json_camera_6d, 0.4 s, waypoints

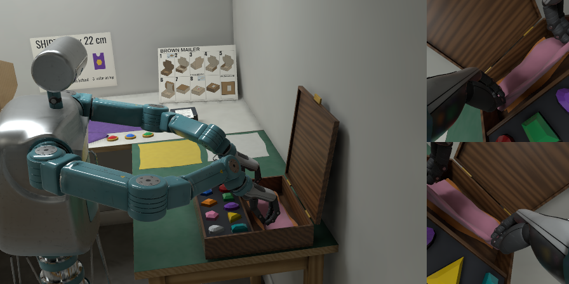R 150 231 1493, 9 91 41, 98 -15 11, 0, tips 16 45 122, 22 56 125, 4 54 123. L 120 154 1668, 9 91 41, -98 15 -10, 0, tips 17 -43 123, 22 -56 125, 5 -52 123. Base. Camera 899, -5 -91 -41
{"right": {"position": [0.150, 0.231, 1.493], "rotation": [-0.157, -0.397, 0.904, 0.983, -0.147, 0.106], "gripper": 0.000, "thumb": [0.016, 0.045, 0.122], "index": [0.022, 0.056, 0.125], "middle": [0.004, 0.054, 0.123]}, "left": {"position": [0.120, 0.154, 1.668], "rotation": [0.154, 0.395, -0.906, -0.984, 0.149, -0.103], "gripper": 0.000, "thumb": [0.017, -0.043, 0.123], "index": [0.022, -0.056, 0.125], "middle": [0.005, -0.052, 0.123]}, "base": [0.000, 0.000, 0.000]}

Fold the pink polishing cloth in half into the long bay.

{"right": {"position": [0.145, 0.243, 1.498], "rotation": [-0.156, -0.396, 0.905, 0.987, -0.102, 0.126], "gripper": 0.000, "thumb": [0.017, 0.056, 0.117], "index": [0.021, 0.045, 0.121], "middle": [0.004, 0.052, 0.122]}, "left": {"position": [0.114, 0.166, 1.672], "rotation": [0.155, 0.400, -0.903, -0.986, 0.113, -0.119], "gripper": 0.000, "thumb": [0.017, -0.057, 0.117], "index": [0.020, -0.044, 0.120], "middle": [0.005, -0.051, 0.122]}, "base": [0.000, 0.000, 0.000]}
